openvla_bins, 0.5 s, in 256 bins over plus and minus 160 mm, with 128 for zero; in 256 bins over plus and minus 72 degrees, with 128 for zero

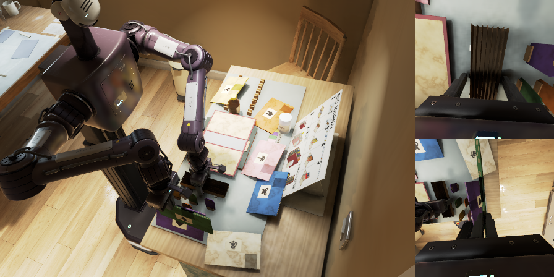R -117 205 998, 11 60 79, -39 76 -52, 5. L -15 184 1316, 10 60 79, -36 76 -53, 75. Base. Camera 1185, -10 -61 -79

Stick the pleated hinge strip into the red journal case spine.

128 128 128 128 128 128 1 128 128 128 127 128 128 151 128 128 128
